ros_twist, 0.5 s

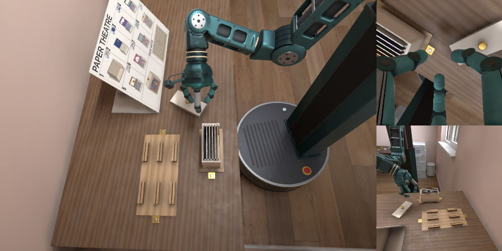R 451 18 117, 6 26 -97, -18 -95 -26, 40, tips 0 -28 153, 25 14 153, -25 14 153. Base. Camera 475 396 788, 3 -41 -91, -98 15 -10

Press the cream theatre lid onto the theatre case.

twist: {linear: {x: 0.044, y: -0.084, z: -0.033}, angular: {x: -0.42, y: -0.20, z: 0.45}}
gripper: {position: 0.040}
thumb: {thumb_x: 0.000, thumb_y: 0.000, thumb_z: 0.000}
index: {index_x: 0.000, index_y: 0.000, index_z: 0.000}
middle: {middle_x: 0.000, middle_y: 0.000, middle_z: 0.000}
cmd_vel: {linear: {x: 0.000, y: 0.000}, angular: {z: 0.000}}
